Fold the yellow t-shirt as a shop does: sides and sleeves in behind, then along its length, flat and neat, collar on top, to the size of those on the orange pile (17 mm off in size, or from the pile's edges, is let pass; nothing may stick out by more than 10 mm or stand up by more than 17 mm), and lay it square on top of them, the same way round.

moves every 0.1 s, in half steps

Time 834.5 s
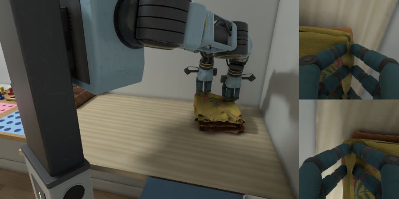C523 R591601487501596529497529404001t518495632i519512631m481511631r481492632e558524405 L560592487501596529504471596001t518508631i519491632m481494632r481510632e485520476

R497466489
R494470489
R496472490
R496482493
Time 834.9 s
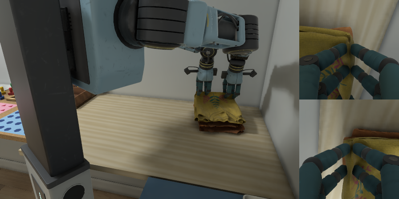C523 R591595486501596529497529404001t518495632i519512631m481511631r481492632e562520401 L560592487501596529503471596001t518508631i519491632m481494632r481510632e485520476

R496488496
hold
hold
hold
hold
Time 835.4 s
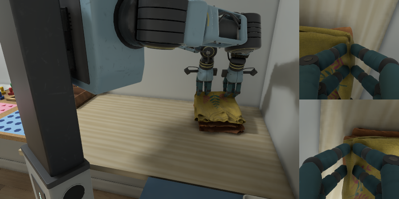C523 R591594485501596529497529404001t518495632i519512631m481511631r481492632e563519400 L560592487501596529503471596001t518508631i519491632m481494632r481510632e485520476

R496490493 L496494490
R496480487 L496490482
R497474480497500500500e513478487 L496484476
R496472476 L496480473497500500500
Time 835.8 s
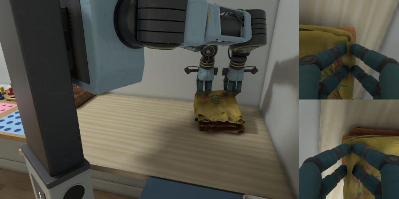C523 R591592484501596529497529404001t518495632i519512631m481511631r481492632e565517398 L560591485501596529504471596001t518508631i519491632m481494632r481510632e485519476

R496472473 L496476473
R496470470497500500500 L495472472
R496468465 L496466467497500500500
R496462462496500501500 L495462463496500501500
